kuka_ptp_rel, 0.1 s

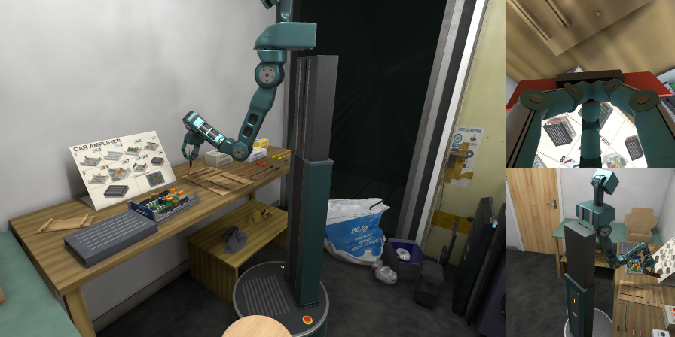R joints 27 15 110 -46 -103 -101, 424 -271 991, 26 -21 -94, 50 87 -6, 0, tips 0 -7 151, 6 3 152, -9 5 152. Torso joints 765. Base. Camera 389 1072 1422, -20 -91 -35, -98 22 0

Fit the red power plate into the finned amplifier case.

PTP_REL {A1 -1.75, A2 -1.11, A3 1.47, A4 0.64, A5 1.30, A6 -2.44}
